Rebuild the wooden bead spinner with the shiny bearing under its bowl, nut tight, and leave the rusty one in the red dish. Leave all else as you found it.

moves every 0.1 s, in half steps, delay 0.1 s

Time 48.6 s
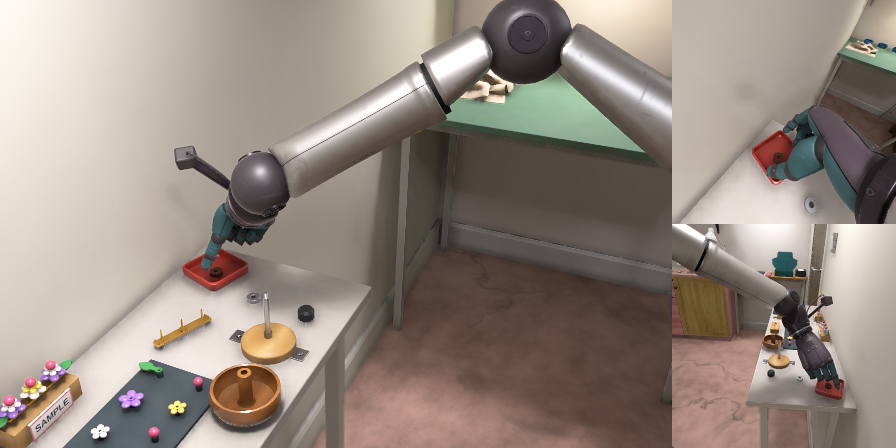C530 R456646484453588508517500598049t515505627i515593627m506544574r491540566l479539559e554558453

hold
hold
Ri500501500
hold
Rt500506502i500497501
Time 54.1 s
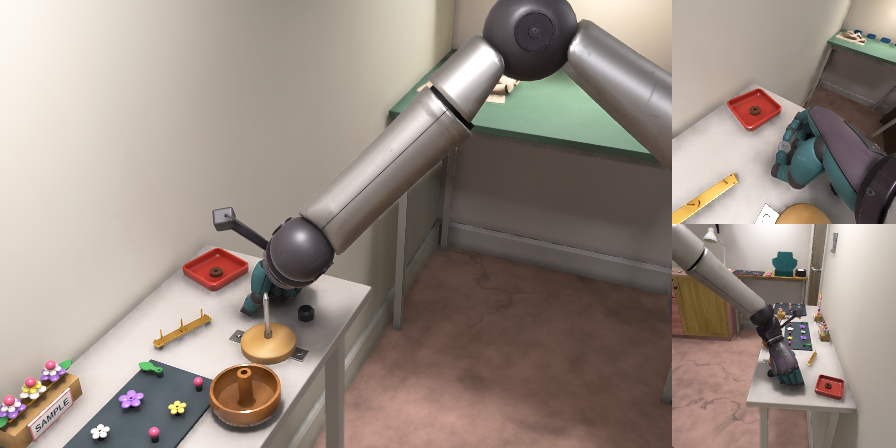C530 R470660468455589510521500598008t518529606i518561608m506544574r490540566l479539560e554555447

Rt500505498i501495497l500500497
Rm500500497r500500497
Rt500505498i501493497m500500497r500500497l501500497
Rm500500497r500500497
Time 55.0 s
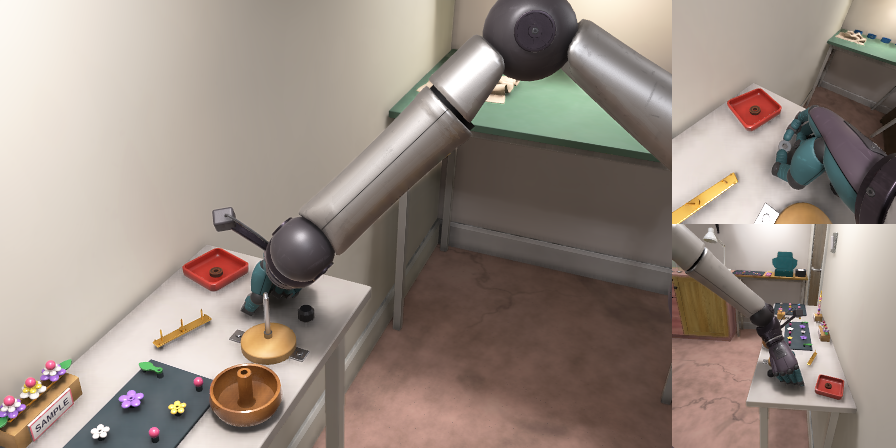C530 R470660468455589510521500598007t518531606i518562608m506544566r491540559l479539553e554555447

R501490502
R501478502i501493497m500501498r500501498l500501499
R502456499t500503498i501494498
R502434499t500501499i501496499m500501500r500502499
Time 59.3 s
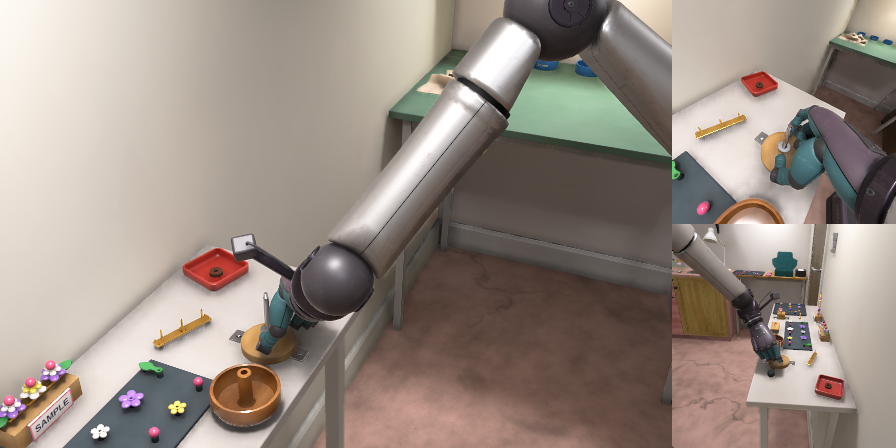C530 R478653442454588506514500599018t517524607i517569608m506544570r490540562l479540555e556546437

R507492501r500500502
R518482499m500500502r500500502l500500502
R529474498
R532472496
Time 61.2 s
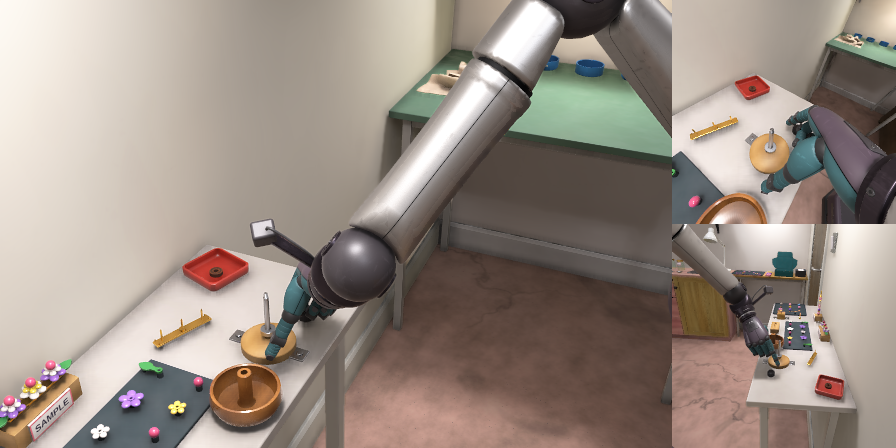C530 R483648442454588506514500599071t515489623i515605624m506544574r490540566l479539560e561541437

hold
R501476502t500511501i500489502
R500452500i500488502
R501420493500498504500t500514501i500487501
R498406480499492510500t500511500i500489500
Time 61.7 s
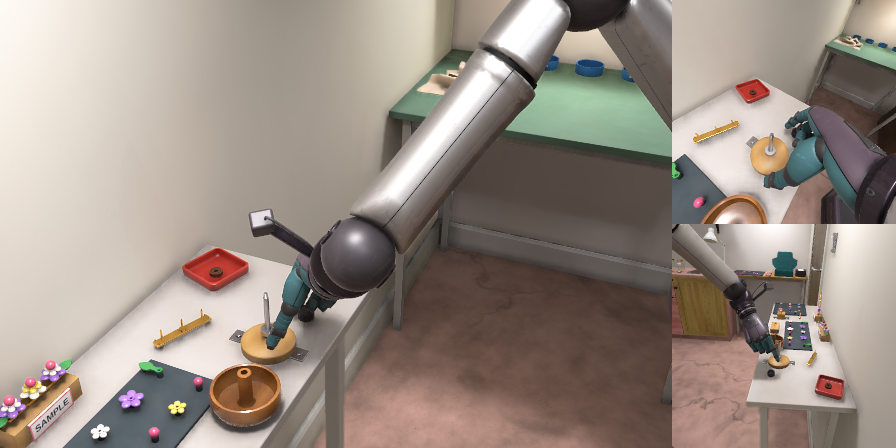C530 R483643442453588507514500599056t515499624i515595626m506544574r490540566l479539560e562539437

R495416462498484517500t500512500i500489500
R492442448498478526500t500512500i500489500
R489472438499474530500t500511500i500489500
R488492433499474532500t500510500i500489500
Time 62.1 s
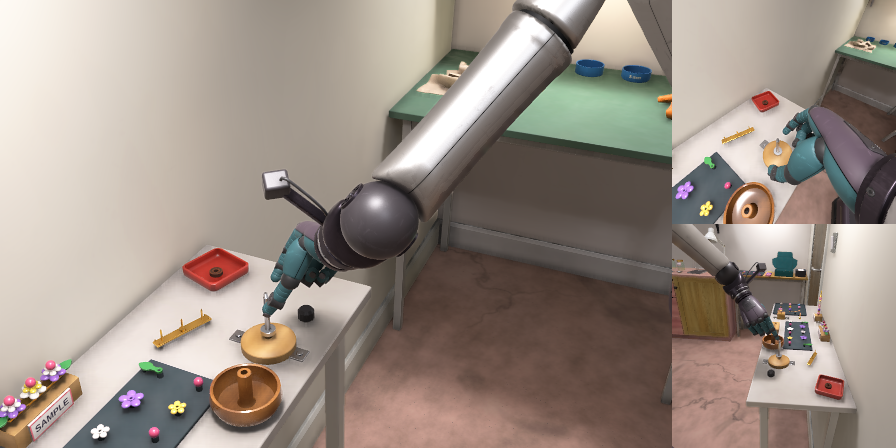C530 R481630435443582501504502600034t515513625i515580626m506544574r490540566l479539560e570531436

R488504433499474532500t500508500i500494500
R488514433499474532500t500502500i500495500
R488528436499474530500t500503500
R487544439498474529500t500503499i500494499r500500499l500500499
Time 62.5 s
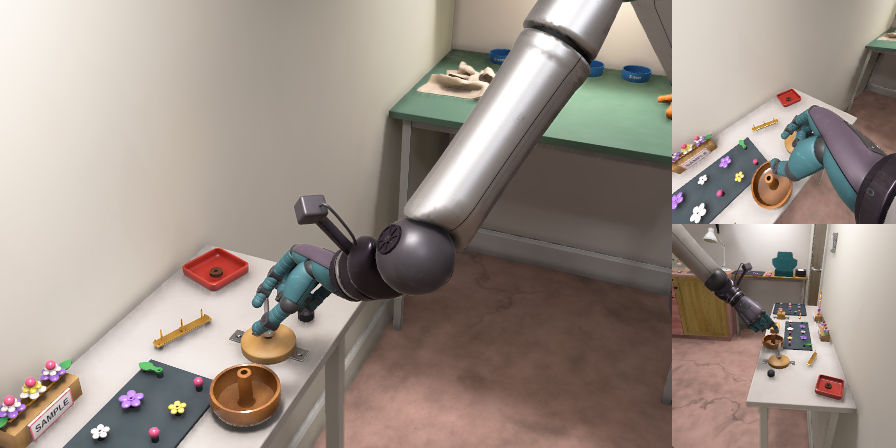C530 R478631422429570491488501599022t515521625i515572626m506544574r490540566l479539560e569530431

R485550456497482520500t500500499i500499500r499500500l500499500
R486548474498490513500t500501500
R489530488498496505500
hold
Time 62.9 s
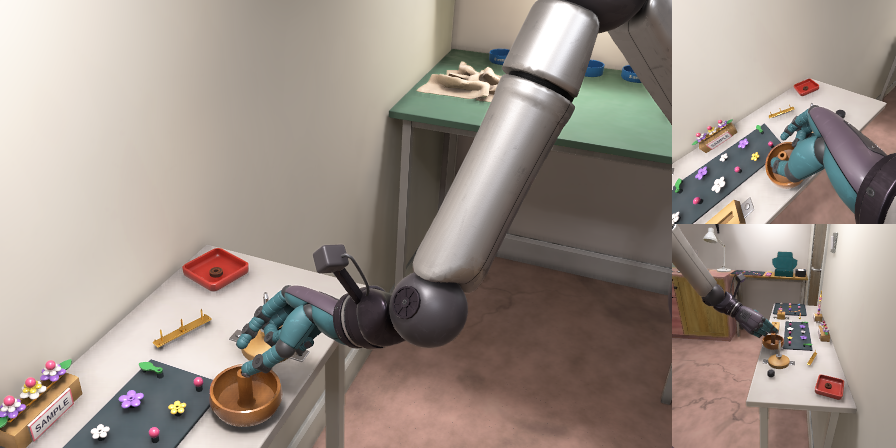C530 R475639414423562483478500598019t515523624i515570626m506544574r490540566l479539560e562537429

hold
R502500504r501500500l500501500
hold
R502502504t500501500i500499500
R504512503
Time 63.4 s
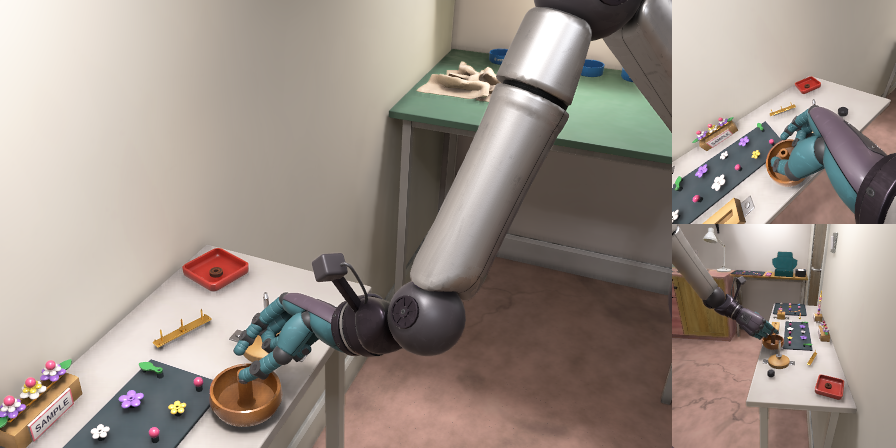C530 R475640414423561482478500597018t515524624i515570626m506544574r490540566l479539560e561539428

R504524503
R504532503
R503530501
R503520501
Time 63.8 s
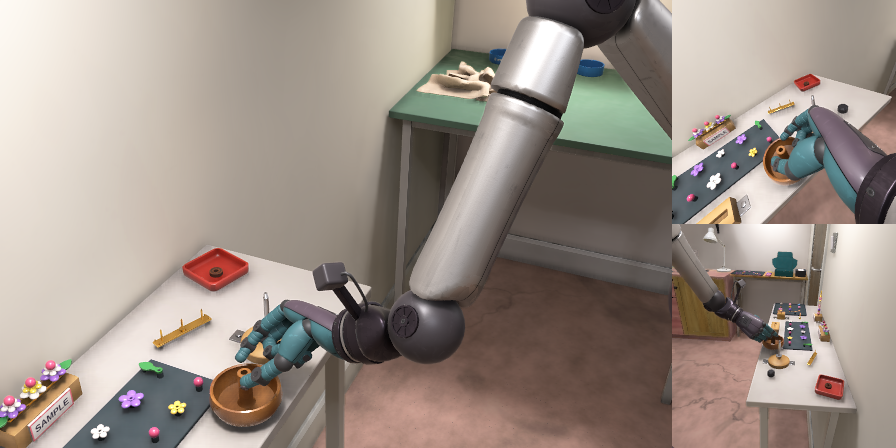C530 R475643414423562482478500597017t515524624i515569626m506544574r491540566l479539560e559541428

hold
hold
hold
Rt500505500i500494500
R502496499
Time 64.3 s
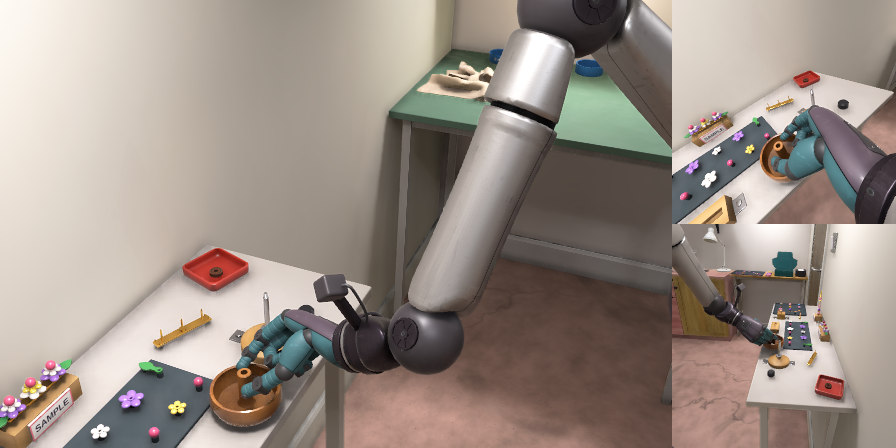C530 R475646414423561482478500597017t515524624i515569626m506544574r491540566l479539560e557543428

Rt500505500i500493500
Rt500504500i500493500
Rt500504500i501493500
Rt500504500i501493500
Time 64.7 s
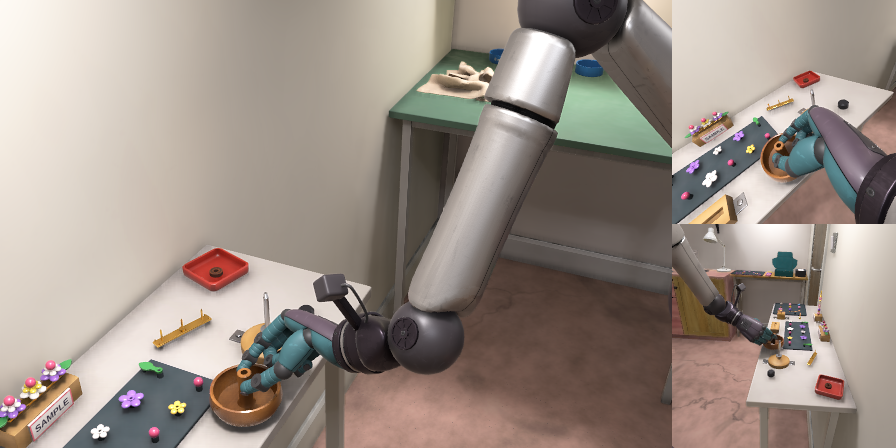C530 R475646414423561482478500597007t515530624i515562626m506544574r491540566l479539560e557543428

Rt500503499i501495498
R503496501t501510497i502489496m500500498r500500498l500500498
R503482501t501516494i502484493m500500497r500500497
R503462501t502518494i503483493m500500497l501500497
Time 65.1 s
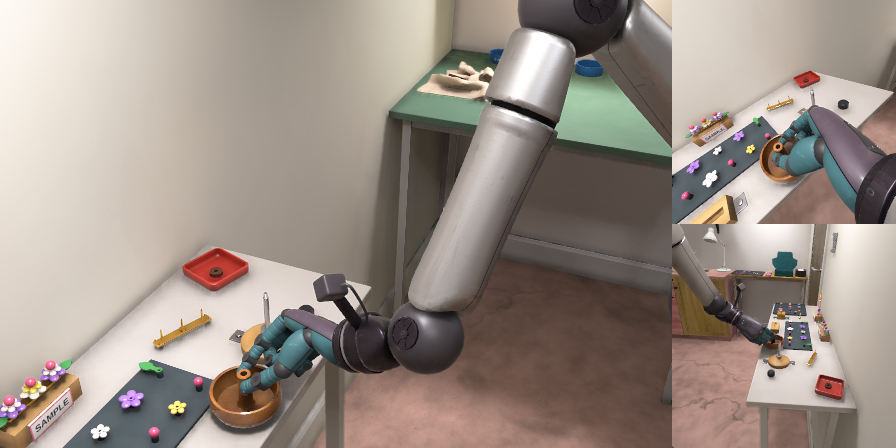C530 R475646414423561482478500597005t515531625i516558626m506544574r491540566l478539559e557543428

R501434502t502518494i503482493m500500497r500500497
R503410505m500500497r500500497l501501498
R504394516500502500500m500500497l500500498
R508390535500504500500m500500497r499500497l500500498
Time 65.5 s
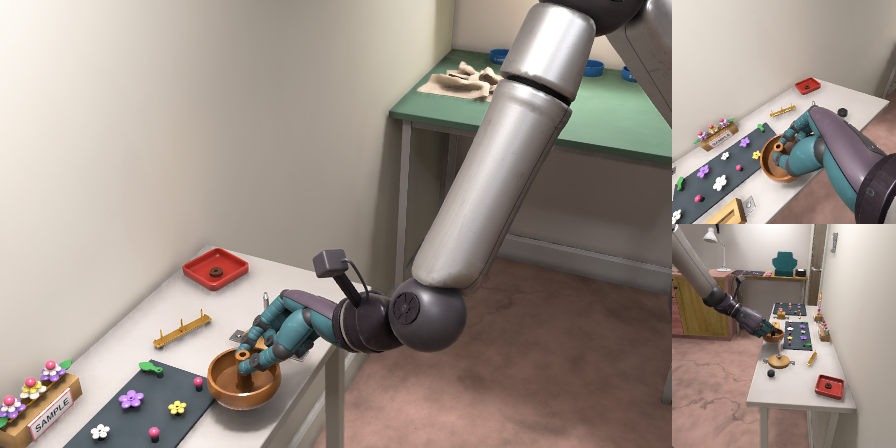C530 R475637414423561482478500597004t515532624i516558626m506544570r491540562l479540556e563536428

R511414565500506500500
R516446596500510500500m500500497r500501497l500501498
R520476615500512500500
R520492612500512500500t503518494m500500497r500501498l500501498
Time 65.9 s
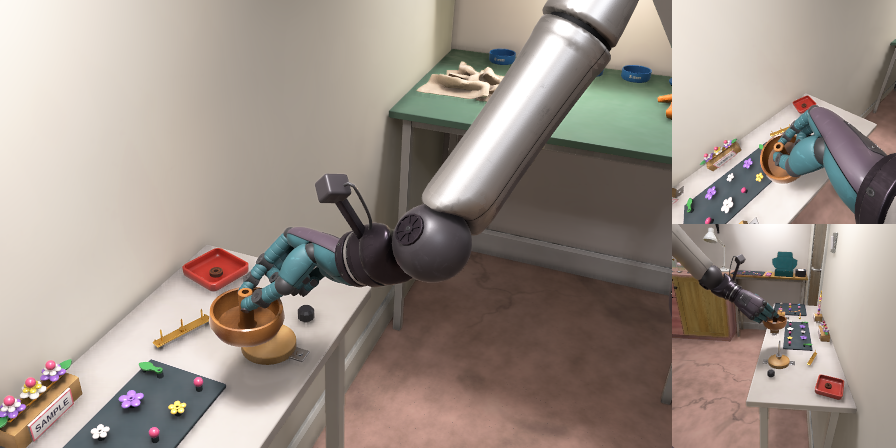C530 R476621424423562485481500598004t515532624i516558626m506544566r490540559l479540554e575526431

R518504591501510502500
R512512564
R508512535m500501499r500501499l500501499
R504506516500502500500
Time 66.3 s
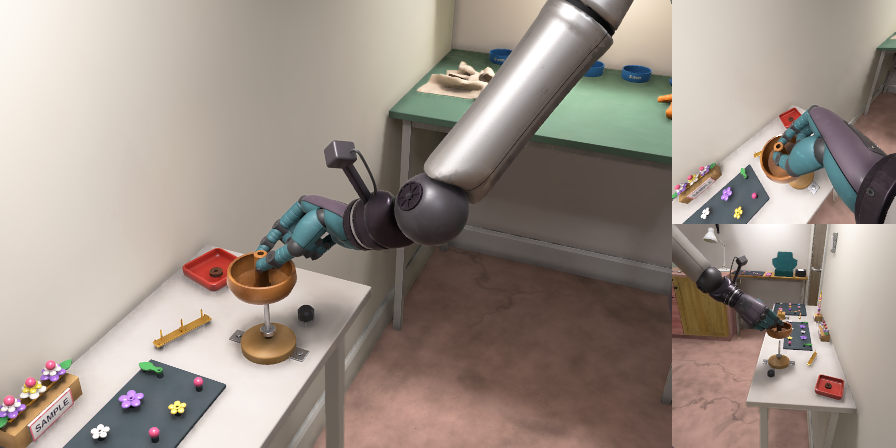C530 R479621440422561490487500599004t515532624i516558626m507544564r490541557l478541552e578524436

hold
Rr499502499
hold
hold
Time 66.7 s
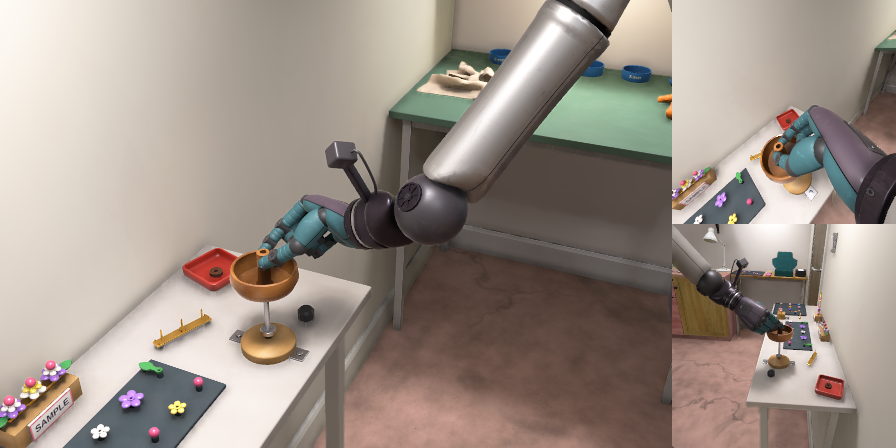C530 R479622442422561490488500599004t515532624i516558626m507545563r490543556l478542551e578525436

R503504501e496506509
R503512501
R504516503
R501518502
R503520501
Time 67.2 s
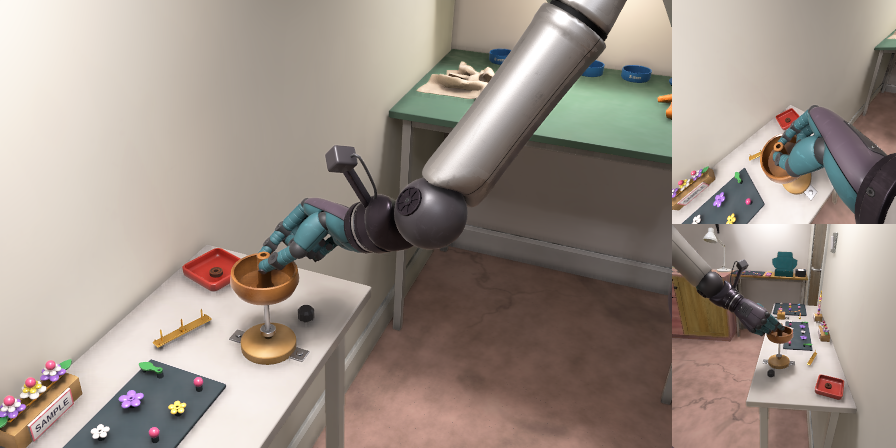C530 R479624442422561491488500599004t515532624i516558626m507545563r490543556l478542551e576526438

R503524501
R503536501
R503548501
R501554502
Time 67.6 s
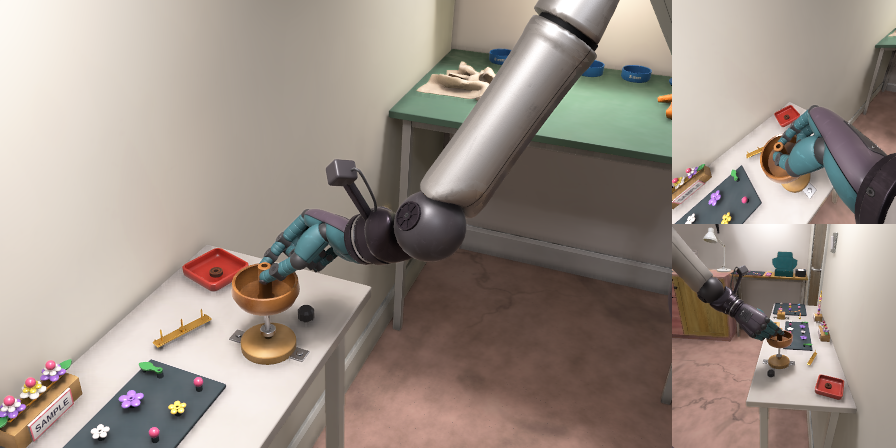C530 R480628442422561490488500599004t515532624i516558626m507545563r490543556l478542551e573528438

R502552499
R502540499
R503528501
R503514501
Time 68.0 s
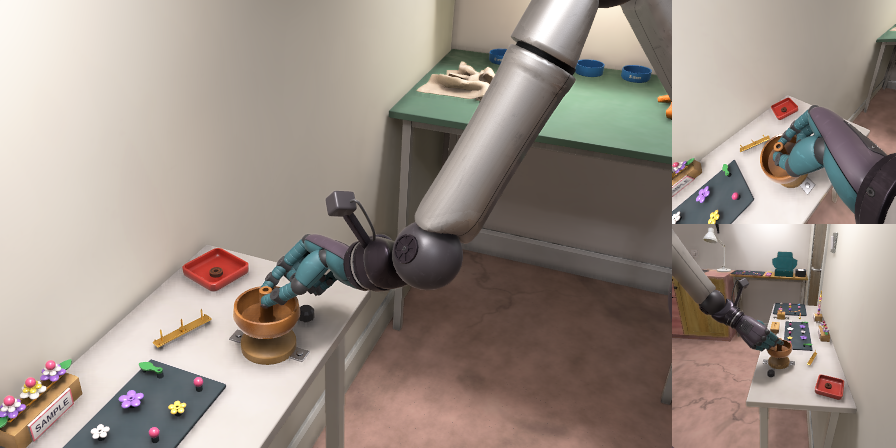C530 R479638442422561490488500599004t515532624i516558626m507545563r490543556l478542551e567534439

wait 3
R501500502t501509497i501491497
Rt500499500i500499500
Rt500498500i500502500
Rt500496500i499504500
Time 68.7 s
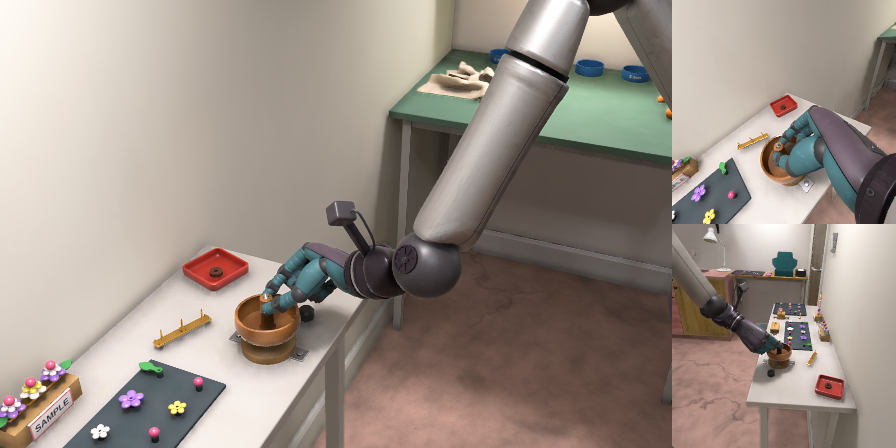C530 R479640442422561490488500599006t515531624i516558626m507545563r490543556l478542551e566536440

Rt500492500i499511499m500500502r500499502l500499501
Rm500498506r501496504l501498505
Rt500498500i500506500m500499504r500499505l500499503
Rm500498505r500499503l501499505
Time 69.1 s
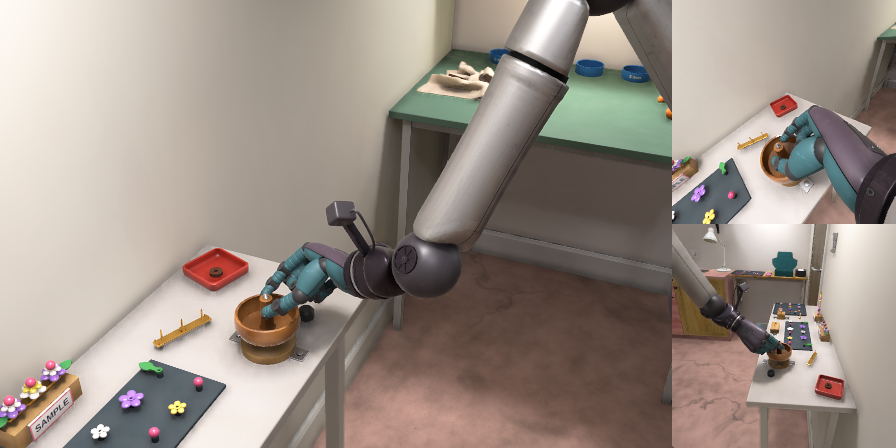C530 R479640443422561490488500599017t515524624i515568625m507544565r490542558l478541553e566536440

R504490500m500498504r500501504l501499504
R507476501
R512462500m500500502r500501503l500499502
R513458502m500501502r500500502
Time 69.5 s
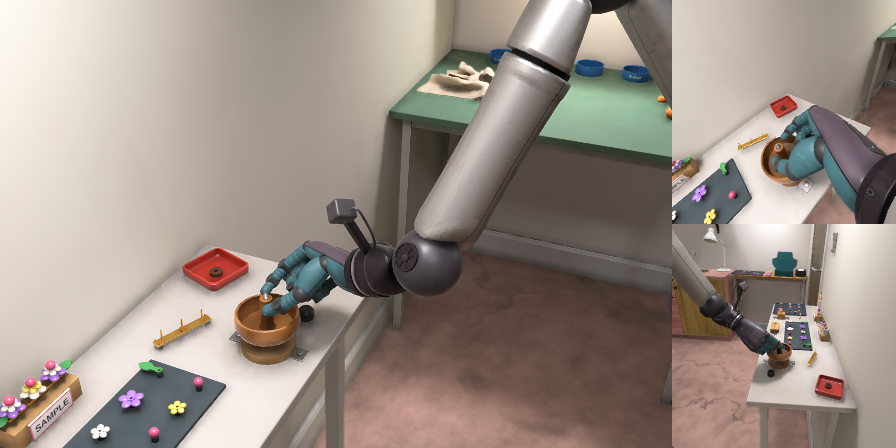C530 R480639442422561490488500599016t515525624i515570626m507542571r490541562l479540558e567535440

R510466501l500500501
R507480501r500499501
Rm499501502r500499501
hold
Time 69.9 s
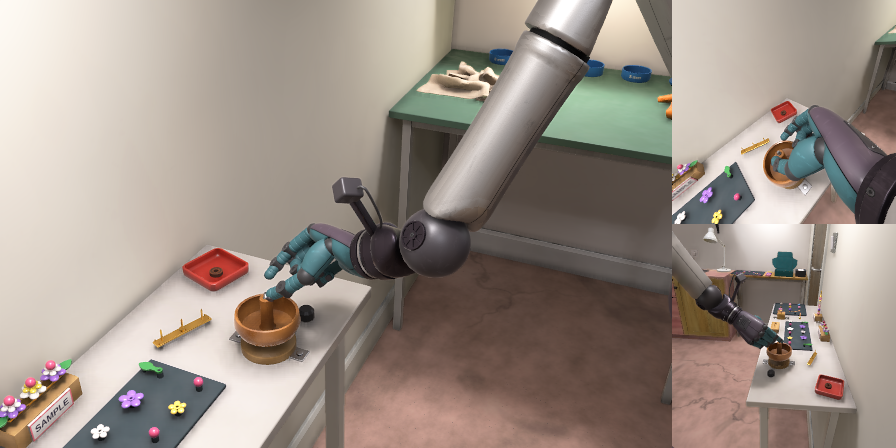C530 R481633443422561490488500599016t515525624i515569626m507543573r490541565l478539559e571530439

hold
hold
Rt500496501i500505501m500500504
Rt500485502i502517502m499504521
Rt500473501i505527501m499527543
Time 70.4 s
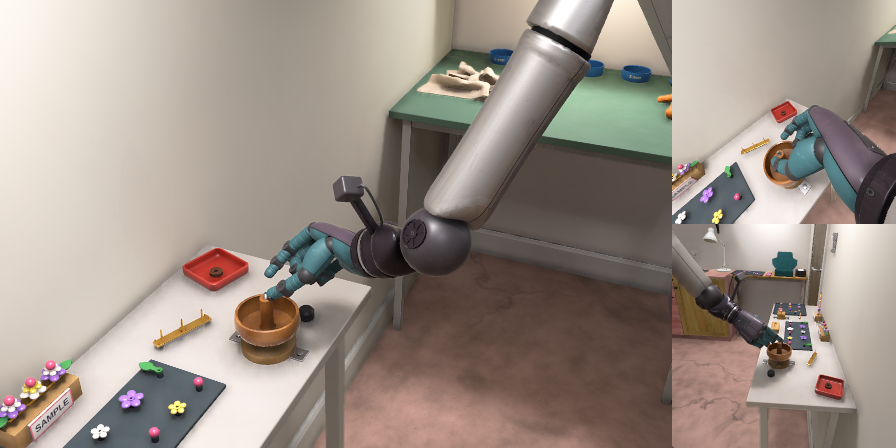C530 R481632443422561490488500599021t515522625i515573626m506543577r490540566l478539559e572530439

Rt500470498i507528497m499552544
Rt500478496i505518496m501552526
Ri504509498m501537507
Rt500495499m501517500
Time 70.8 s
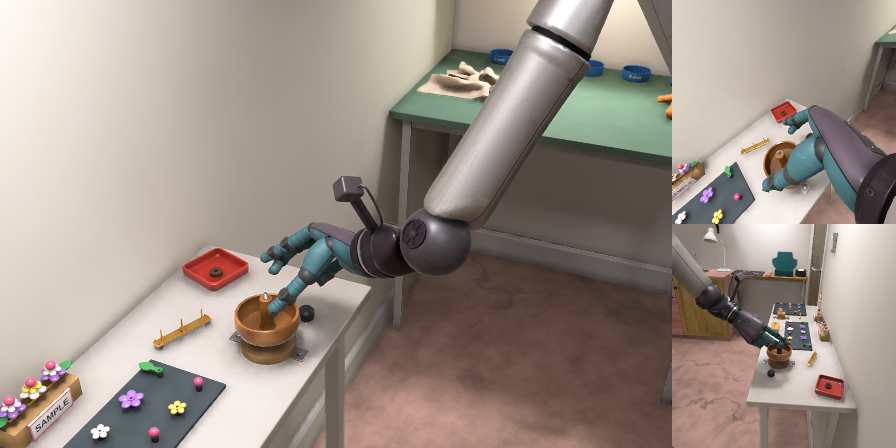C530 R481632443422561490488500599092t515491623i522601626m505595626r490540566l478539559e572530439

hold
hold
R503498505502496495500t500505501i500498501m500498500
R505498509505490488500t500512501i500484501m500488500
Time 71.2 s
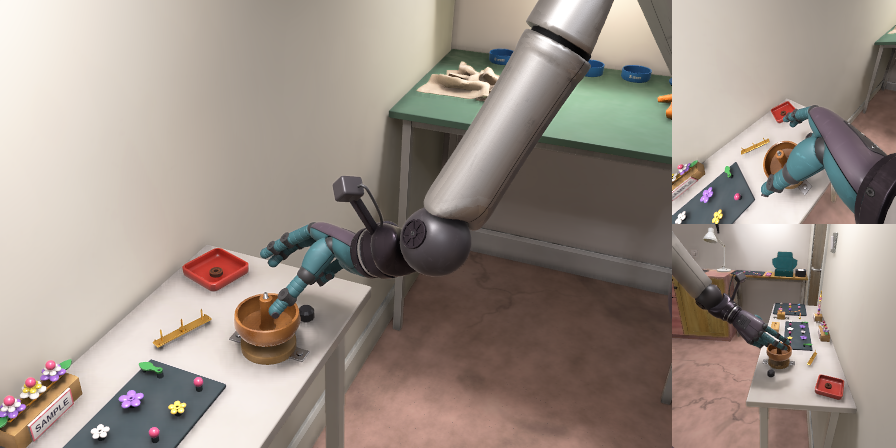C530 R481632443422561490488500599096t515488623i524606624m506606625r490540566l478539559e571530439

R508496514510486481500t500516501i500485501
R510496518513480474500t500513501i500489500m500488500
R511496519516478471500t500513500i500490500m500488500
R510496522515476469500t500512500i500489500m500488500
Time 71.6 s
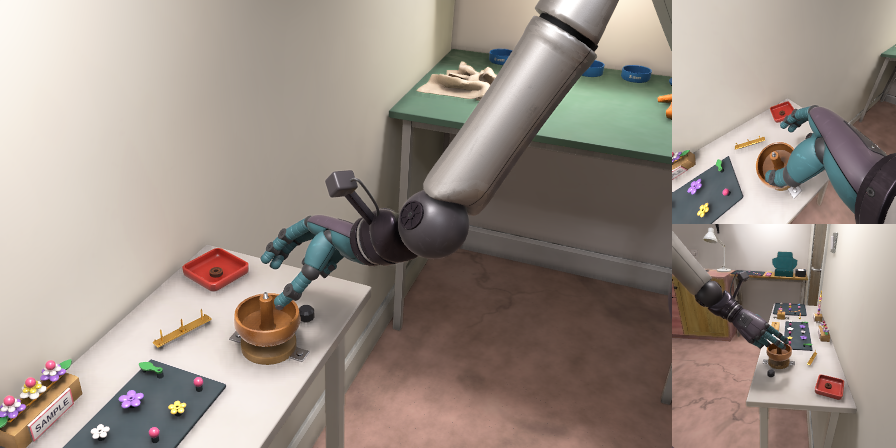C530 R483633445431571488478496598071t515504625i524590626m506591625r490540566l478539559e574528439

R511498519514476467500t500511500i500490500m500488500
R512498521516476466500t500510500i500489500m501488500
R511498519517476468500t500502500i500499500m500499500
R509498520517476468500t500508499i499495499m500497499r500500498l501500498
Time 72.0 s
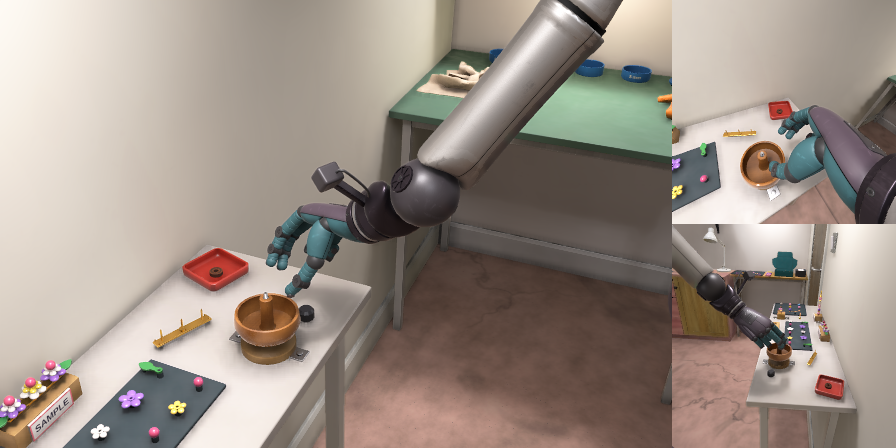C530 R485633448448584486464493593042t515518625i524575626m506576625r490540566l478539559e578525437

R508502518517476468500t500503500i500497500m500496500r500500501l501500500
R509504516515476469500t500504499i500495499m500495499r499500500
R510508518515476469500t500499500i500499500m500497500r500500501l500500501
R510510518516476466500t500499500
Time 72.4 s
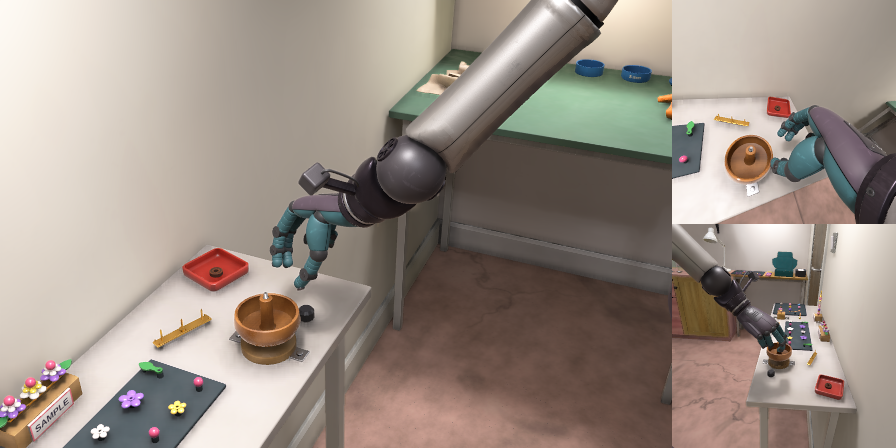C530 R487634451467594488449493586035t515522624i524571625m506573625r490540566l479539559e580523436

R510518518516476466500
R510528518516476466500
R510544518515476469500
R510556518516476471500
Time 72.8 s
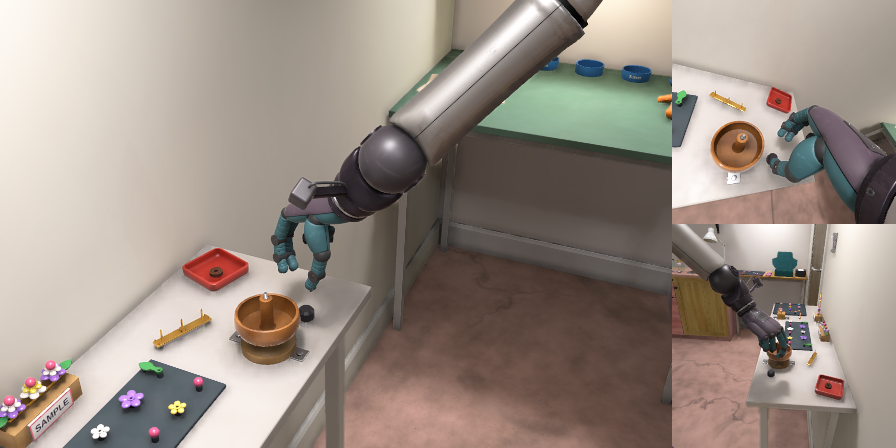C530 R489638455488599494437497577036t515521624i523572625m506572625r490540566l479539559e578525440

R507562512512482480500
R506558506507490487500
R504538503
hold
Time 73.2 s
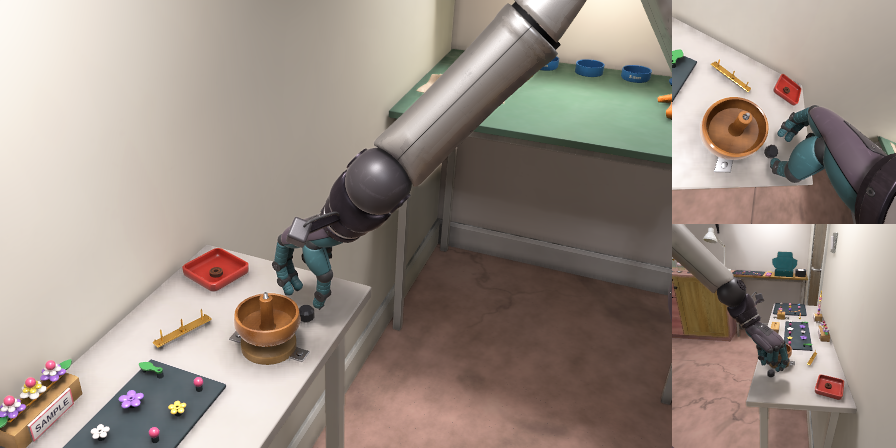C530 R490648457500600500429500571036t515521624i523572625m506572625r490540566l479539559e572531443

hold
hold
R502510499
R502520499
R502528499
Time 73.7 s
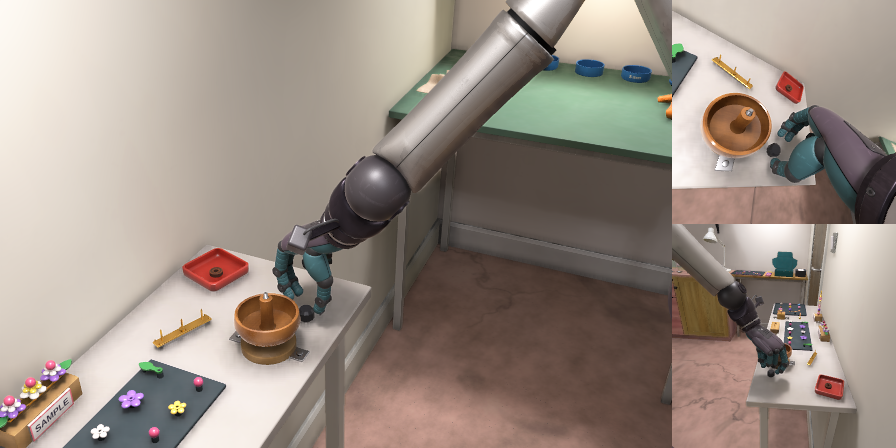C530 R490650457500600500429500571036t515521624i523572625m506572625r490540566l479539559e571532443

R503526501
hold
hold
hold
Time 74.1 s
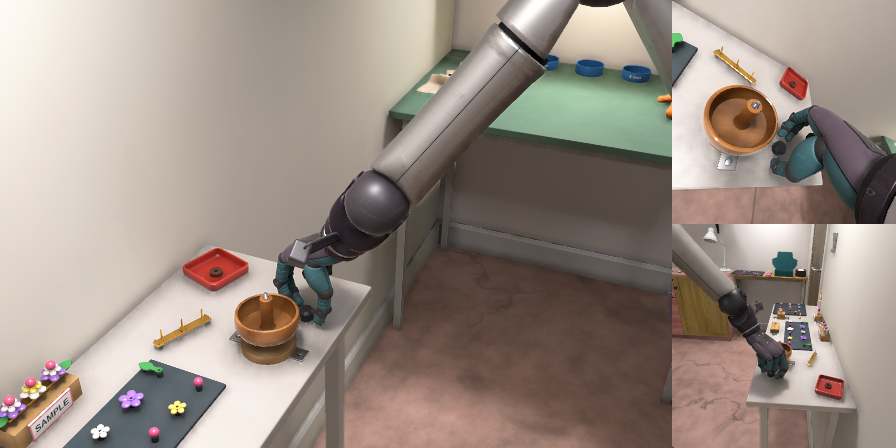C530 R490654457500600500429500571036t515521624i523572625m506572625r490540566l479539559e568534442

hold
R500500500t500504500i500496500m500496500
R500502500
Rt500504500i500495500m500496500
Rt500504500i500496500m500496500
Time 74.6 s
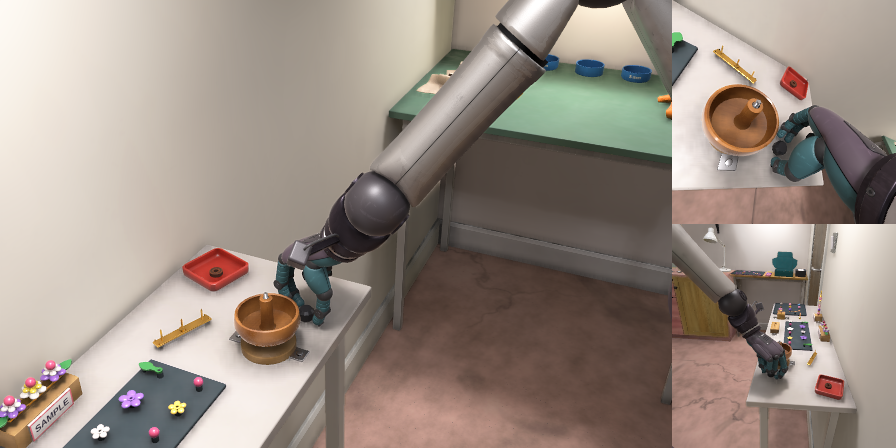C530 R490655457500600500429500571030t515524624i523569625m506569625r490540566l479539559e568534442

Ri500495500m500496500
Rt500503500i500495500m500496500
Rt500504500i500495500m500496500
Ri500495500m500496500
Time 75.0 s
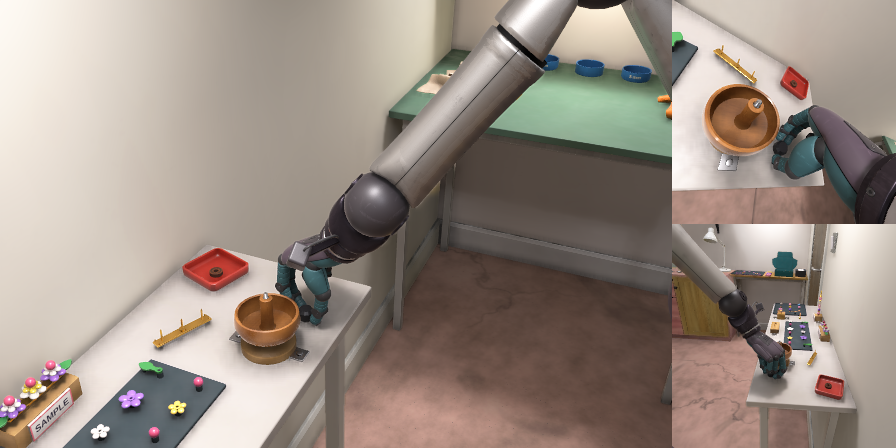C530 R490655457500600500429500571021t515528624i523564625m506564625r490540566l479539559e568535442

Rt500499500i501500500m500495500
R501496502t500504499i500498499m500499499
R503482501t501510497i499496498m500498498r500500498l500500498
R501460502t501514496i499494498m500497498r500500497
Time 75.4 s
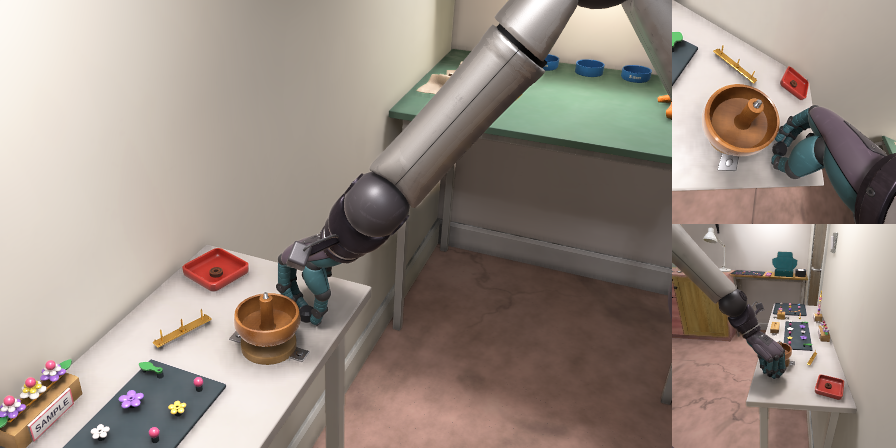C530 R490655457500600500429500571019t515527625i524562625m506561625r490540566l479539559e568535442

R502428499t501510498i499495499l501500497
R499404498r500500497
R491388487500494500500r500500497l501501497
R477390471500486500500t501510497i499494498r500500497
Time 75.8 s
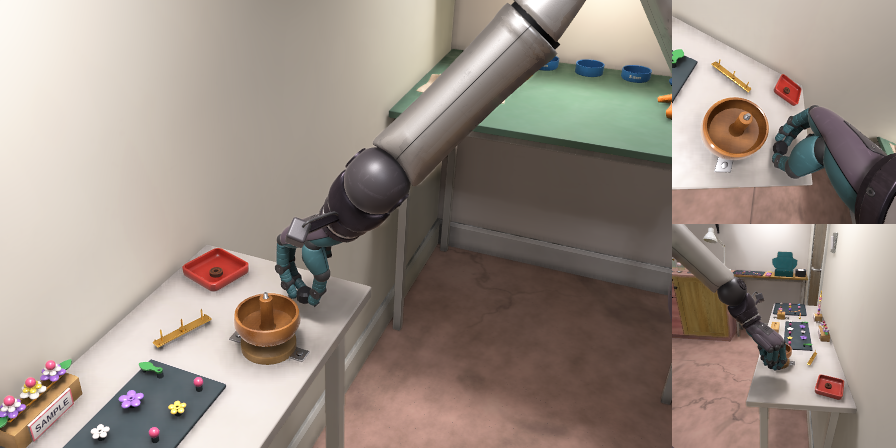C530 R490645457500600500429500571017t515530624i524562626m506562625r490540562l479539556e574530443

R458420445500476500500m500495498r500500497l500500498
R444458428500468500500r500501497l500500498
R446494431500470500500t501511497l500500498
R459512447498476501500r499501498l500501498
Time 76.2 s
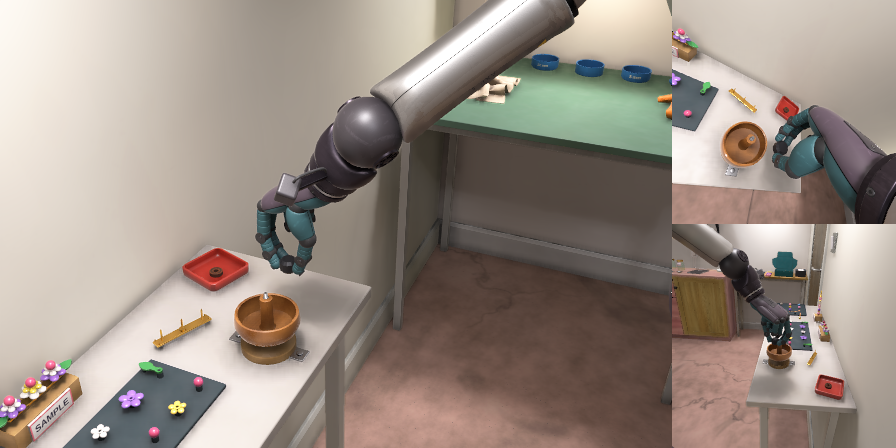C530 R484630449500600500421500562017t515530624i524561625m506562625r491540559l479540554e578526444

R480512472i499494498r499501498
Rt501512497l500501499
Rr500501499l500501499
hold
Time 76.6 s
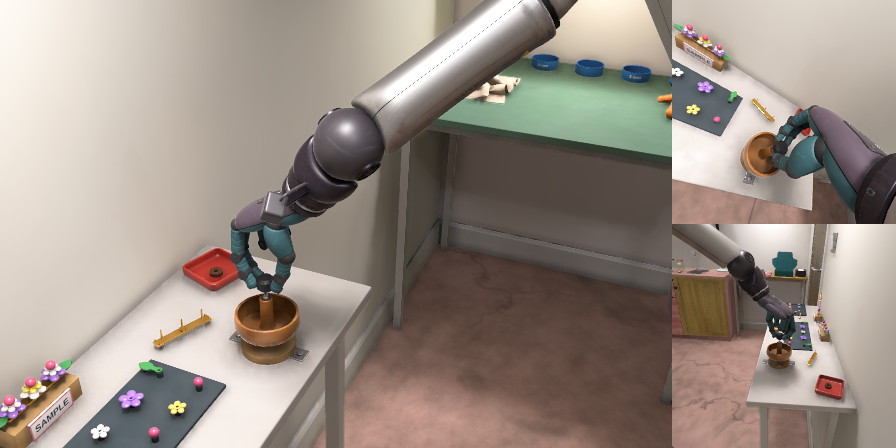C530 R478631442500600500415500553017t515530624i524561625m506562625r490542556l478541551e575529444

Ri499493498r500501499
Rt501513497m499494498
hold
R500502500t501513496
R502508499
R502512499
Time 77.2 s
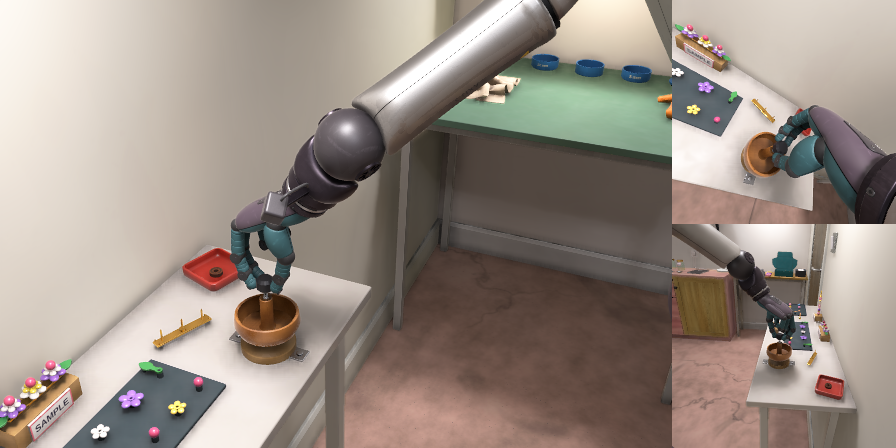C530 R478632442500600500415500553017t515530624i524561625m506562625r490543555l478542551e575529444

R503512501
R503510501
hold
hold
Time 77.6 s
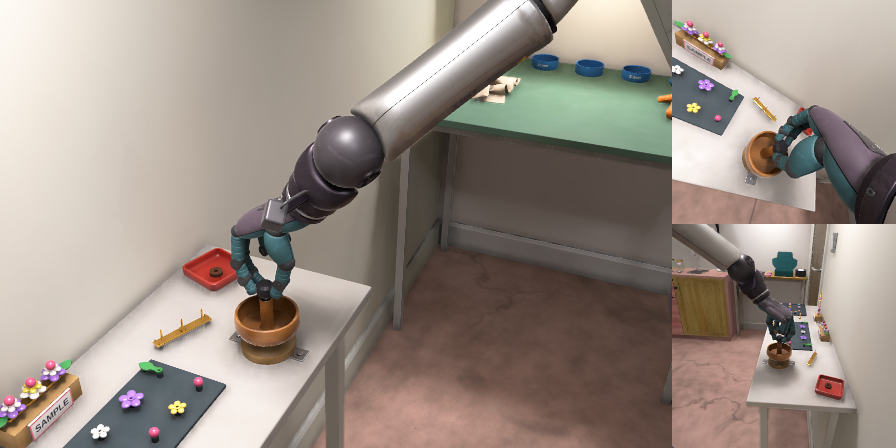C530 R478634442500600500415500553017t515530624i524561625m506562625r490543555l478542551e574530444

hold
R503502501500540500500
R503502501502580499500
R501502502502610499500
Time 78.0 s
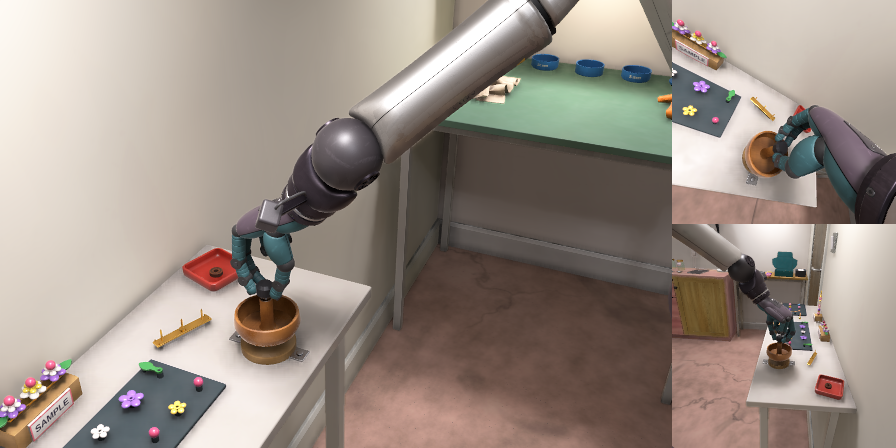C530 R478634442499600499422500562016t515530624i524561625m506562625r490543555l478542551e573530443

R501502502502620499500
R503500501500622500500
R503498501501622497500e429572450
R503498501501622497500
